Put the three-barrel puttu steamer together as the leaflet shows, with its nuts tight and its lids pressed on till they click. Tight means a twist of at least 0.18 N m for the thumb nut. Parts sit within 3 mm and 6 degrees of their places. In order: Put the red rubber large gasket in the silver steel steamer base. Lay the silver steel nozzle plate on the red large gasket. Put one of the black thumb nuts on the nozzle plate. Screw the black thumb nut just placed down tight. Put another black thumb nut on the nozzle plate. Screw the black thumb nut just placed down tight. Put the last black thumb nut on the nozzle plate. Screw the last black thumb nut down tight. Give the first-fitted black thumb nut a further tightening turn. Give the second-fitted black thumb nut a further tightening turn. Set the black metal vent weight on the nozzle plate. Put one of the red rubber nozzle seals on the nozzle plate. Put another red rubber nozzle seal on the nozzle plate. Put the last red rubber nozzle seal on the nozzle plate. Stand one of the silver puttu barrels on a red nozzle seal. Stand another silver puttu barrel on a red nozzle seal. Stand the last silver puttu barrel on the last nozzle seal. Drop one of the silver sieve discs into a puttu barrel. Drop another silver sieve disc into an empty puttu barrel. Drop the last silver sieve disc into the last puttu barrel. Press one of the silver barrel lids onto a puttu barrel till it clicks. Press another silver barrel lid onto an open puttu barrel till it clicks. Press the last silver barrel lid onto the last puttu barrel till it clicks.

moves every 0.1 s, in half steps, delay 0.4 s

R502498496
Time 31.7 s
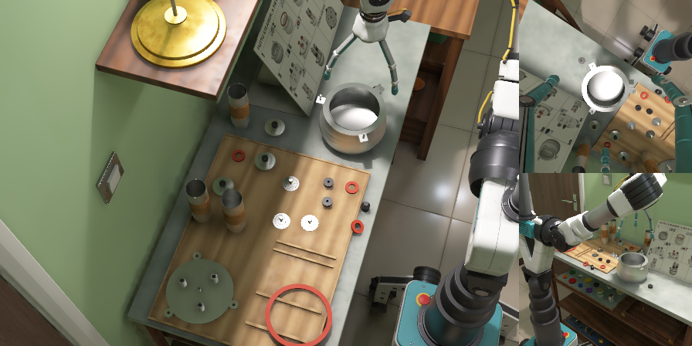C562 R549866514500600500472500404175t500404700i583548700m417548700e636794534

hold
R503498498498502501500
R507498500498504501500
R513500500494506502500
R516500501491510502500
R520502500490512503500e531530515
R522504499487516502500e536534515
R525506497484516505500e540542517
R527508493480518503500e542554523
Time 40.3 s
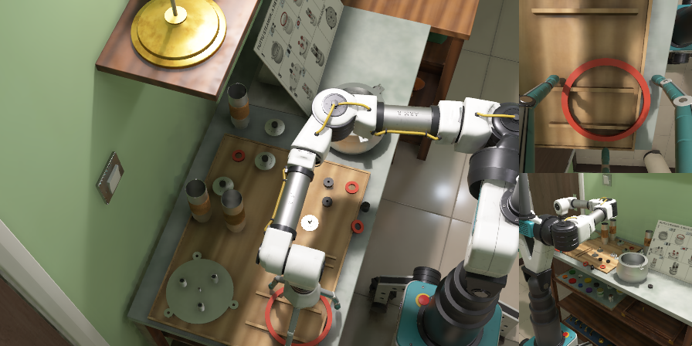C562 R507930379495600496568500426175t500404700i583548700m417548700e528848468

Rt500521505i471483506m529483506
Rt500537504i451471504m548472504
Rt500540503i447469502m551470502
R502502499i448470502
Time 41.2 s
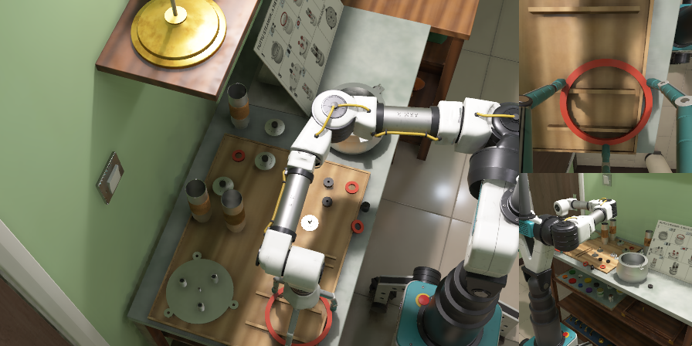C562 R507931379495600496567500426156t500416700i574544700m427543700e528848468

R506448511
R513432538
R520422575502500499500
R532422611
R540432637e540458635
R545444651502502499500
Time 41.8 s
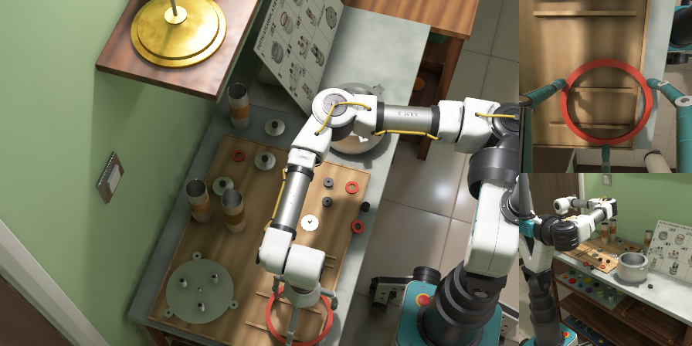C562 R507927379495600496567500426156t500417700i574544700m427543701e528846469

R547454657503502498500
R548460659
R548462659i449468502
R548464659502502496500
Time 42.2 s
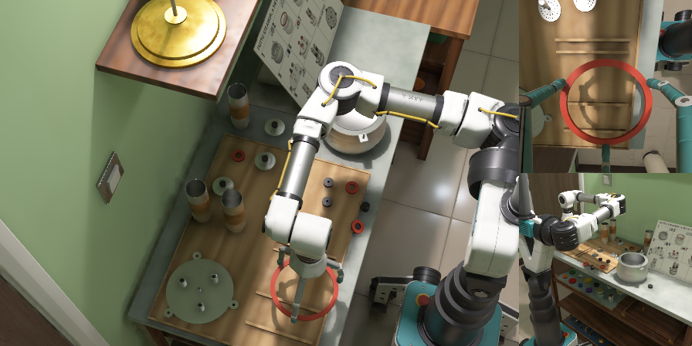C562 R512914398495600496567500426156t500417700i574544700m427543701e535837491

R545464658
R546464660504502495500e623494626
R545462658e631500617
R547462657e640502605
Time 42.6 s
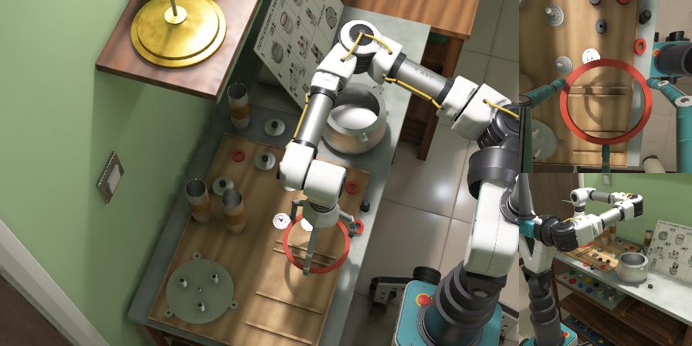C562 R519908422496600497567501425156t500416700i574544700m427543701e545835509

R547464657503500498500e647508595
R547462657
R548464659503502498500
R547466657503502498500
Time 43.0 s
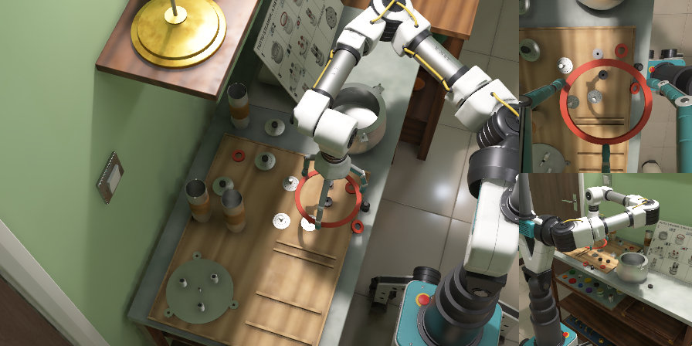C562 R527902449497600497566500425156t500416700i574543700m427543701e565835531

R548470659
R547480654503502498500
R544498647
R536516620
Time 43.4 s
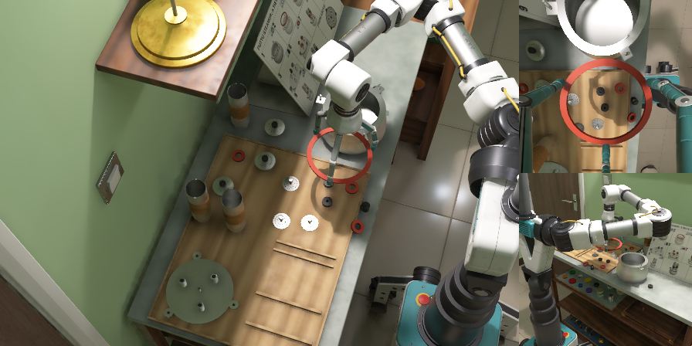C562 R535896475498600498566500425156t500416700i574543700m427543701e590836546

R525530584503500498500
R515532546
R506526518
R502516503
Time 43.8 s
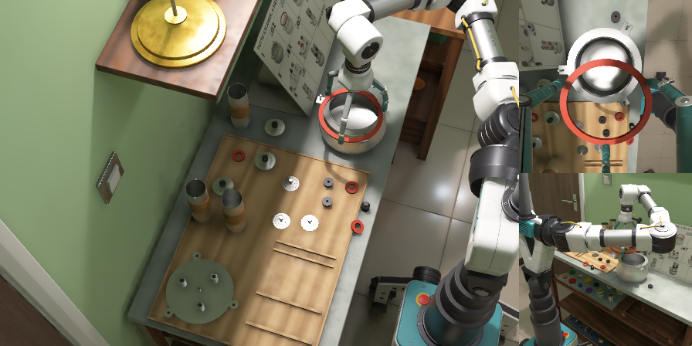C562 R542893502499600498565500424156t500416700i574543700m427544701e614841552

R502506499503500500500
Rm550468502
hold
hold
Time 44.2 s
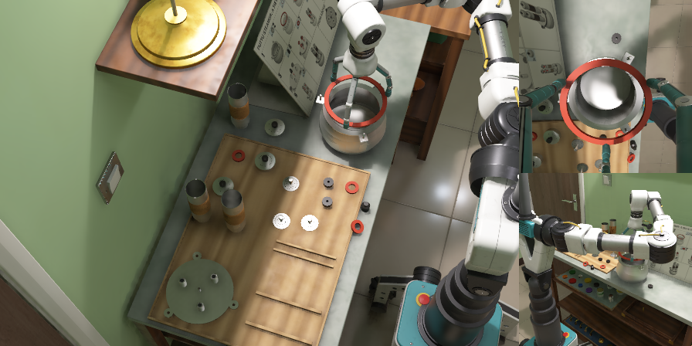C562 R546898513500600499565499424156t500416700i574543700m427544701e623844553

R500512497
R500526497498500501500
R500536497
R500536497
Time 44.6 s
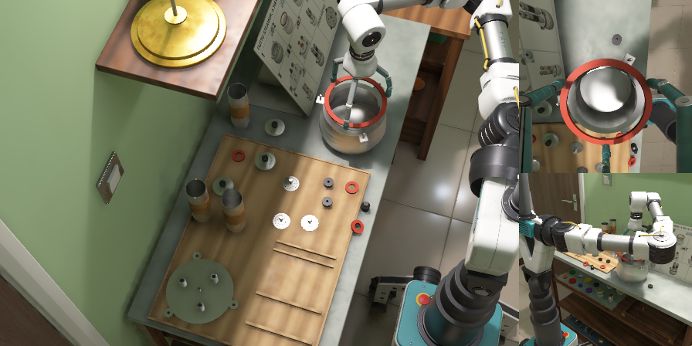C562 R546900514500600500565500424156t500416700i574543700m427543701e623845553

R500528497
R502518496
R503508498
hold
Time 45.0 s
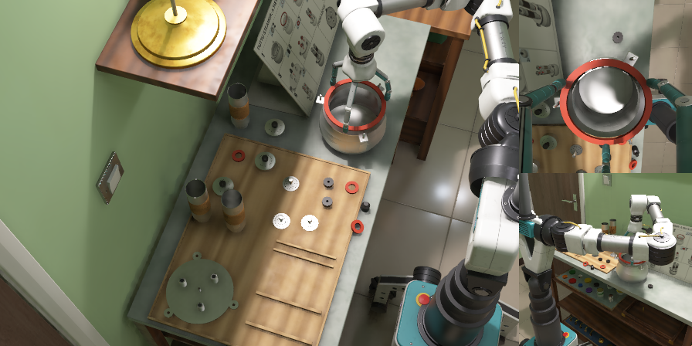C562 R546904514500600500565500424156t500416700i574543700m427543701e624846553

hold
R500498497m549467502
hold
hold
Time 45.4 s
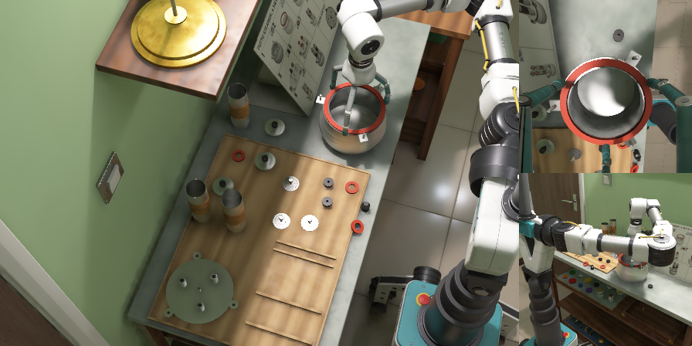C562 R546907514499600500565500424156t500416700i574543700m427543701e624847553

Rt500519503i474484504m525484504
R500496497t500501500i501500500m500501500
Rt500499500m499501500
Rt500499500i501501500m499501500
Rt500498501i501501501m499500501
Rt500498501i502501501m498500501
Rt500493500i505502500m495502500
Ri504501499
R500488497m497501499
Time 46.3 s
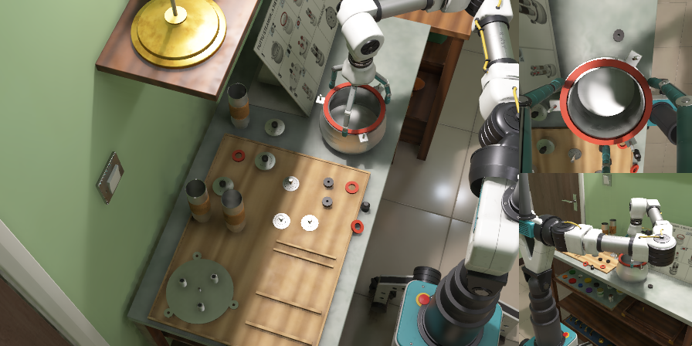C562 R546907514500600499565500424162t500414700i576545700m424545700e624847553

R502474496
R500460497
R503452498
R502456499
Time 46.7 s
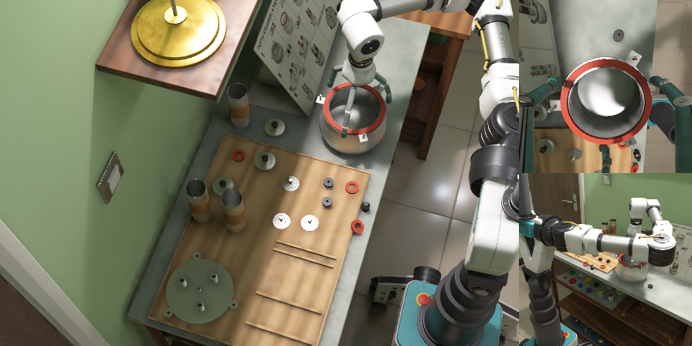C562 R546907514499600499565500424173t500407700i581547700m420547700e624847553

R500466497
R502480496
hold
hold
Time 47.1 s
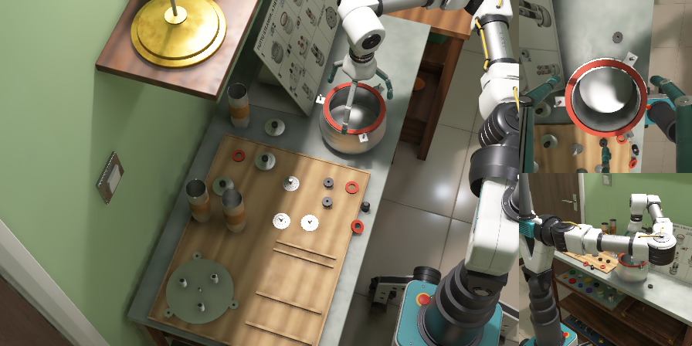C562 R546901514499600499565500424174t500406700i581547700m419547700e624846553

hold
B500501500
B499509500
B499523500
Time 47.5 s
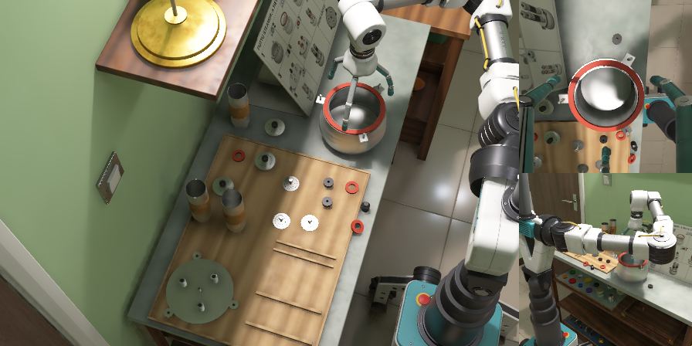C562 R546898514499600499565500424174t500406700i581547700m419547700e623845553

B498539500
B497551500
B497556500
B497553500
B498543500
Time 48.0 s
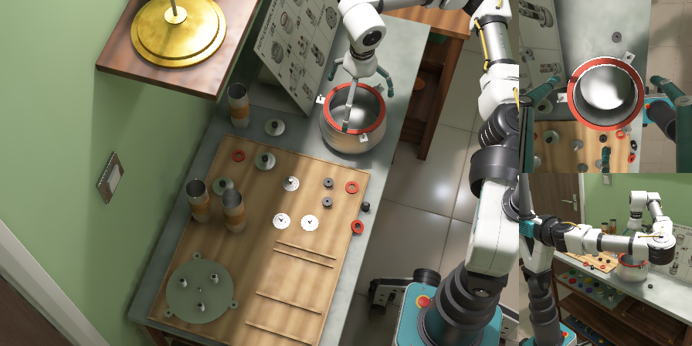C562 R546899512499600499565500424174t500406700i581547700m419547700e622845549

B498528500
B499511500
hold
R505502514
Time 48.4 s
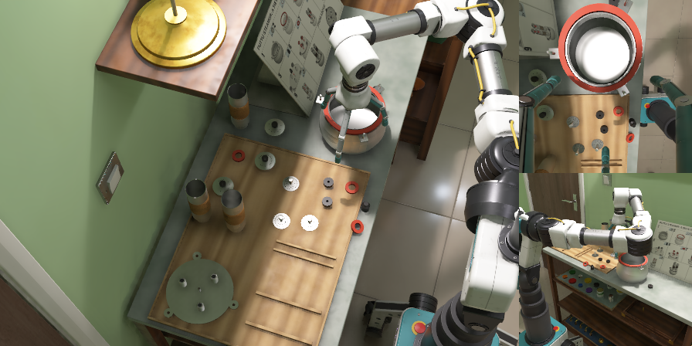C562 R539898487499600500565500424174t500406700i581547700m419547700e615844528

hold
hold
hold
hold
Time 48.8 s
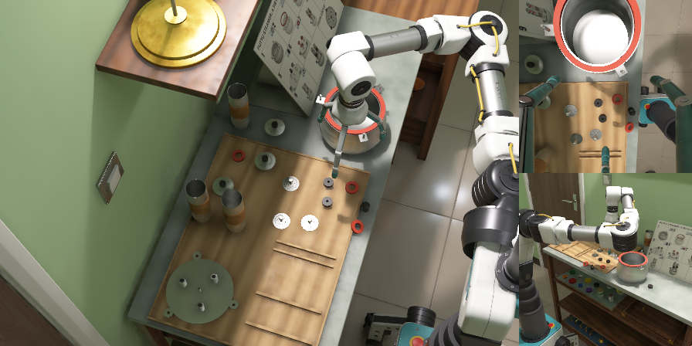C562 R538898481499600500565500424174t500406700i581547700m419547700e617845521

hold
hold
hold
R498482494500498500500
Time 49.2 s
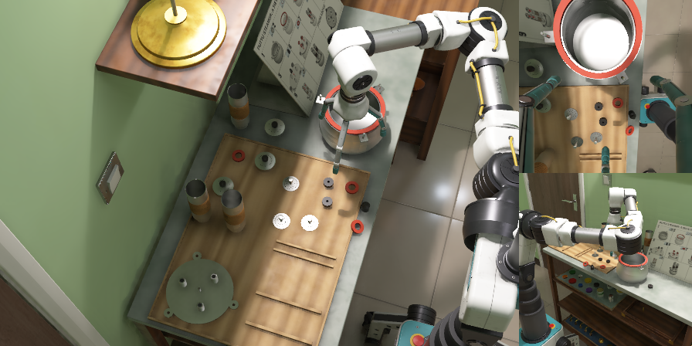C562 R539898482499600499565500424174t500406700i581547700m419547700e616845521

R491466482500496500500
R468458449500492500500
R443462413500490500500t500502500i498499500m502499500
R419482381500486500500t500508500i493496500m506496500
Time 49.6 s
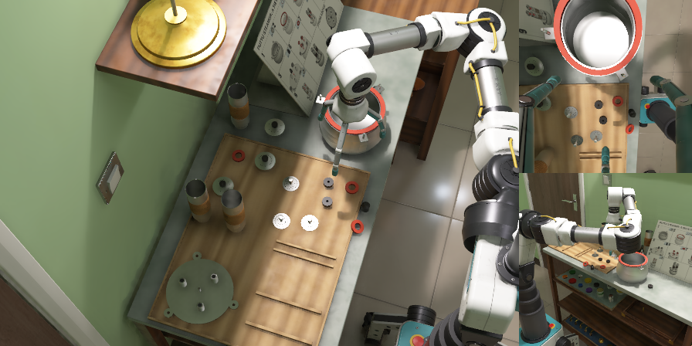C562 R538898481499600500565500424174t500406700i581547700m419547700e616845521

R406502360502484499500t500511500i490494500m509494500e348478466
R403520353500482500500t500511500i490494500m509495500
R402530351501484502500t500511500i491495500m509495500
R403536353501484502500t500511500i491495500m509495500
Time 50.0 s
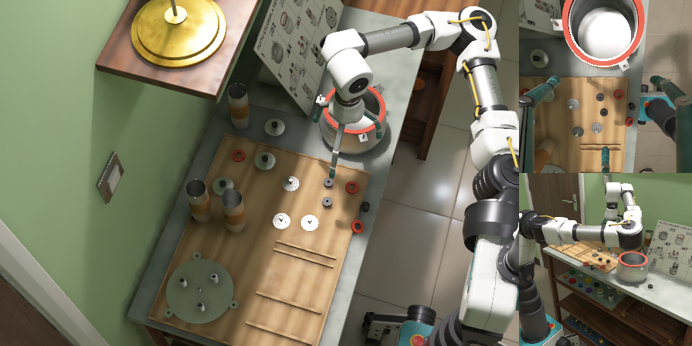C562 R534893475499600499568500426173t500407700i581546700m420547700e607843520

R403538353500484503500t500502500i496498500m503498500
R402538354498482501500t500514501i480489501m519489501e366502410
R400536355498482501500t500503500i498499500m502499500e375504401
R395534361498482501500t500499499i500500499
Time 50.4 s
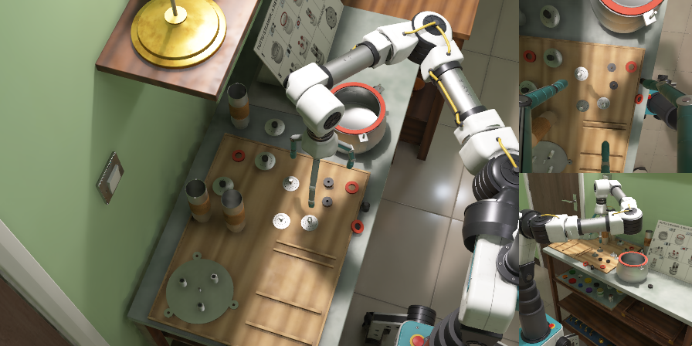C562 R518895452500600500574500433145t500421700i568539700m431540700e579839513

R387532367500484503500t500496499i508504499m494504499
R375528378500484503500t500499499m498501499
R365522388500484503500t500501500
R352516408500482503500
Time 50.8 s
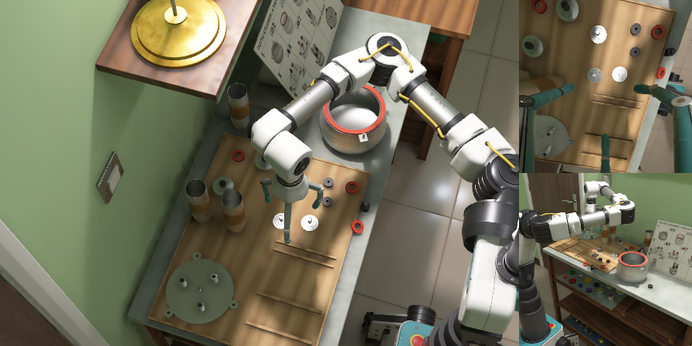C562 R501901429501600500580500441113t500434701i553531701m446531701e555839497

R344514427500482503500
R344522444500484503500
R358536456500486503500
R396548470501488504500
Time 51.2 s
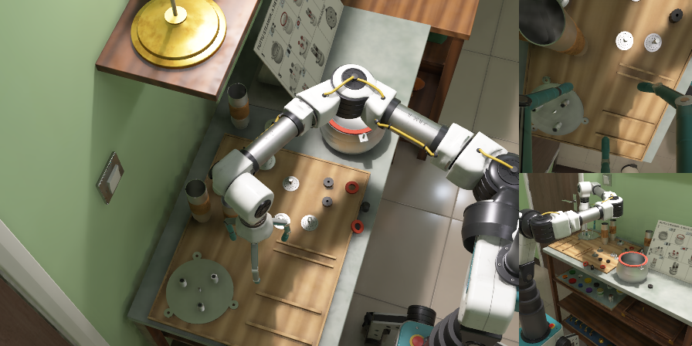C562 R480907408501600500586499449127t500430699i560535700m439535700e536841476

R436552485501490504500
R470542497
R488528501
hold
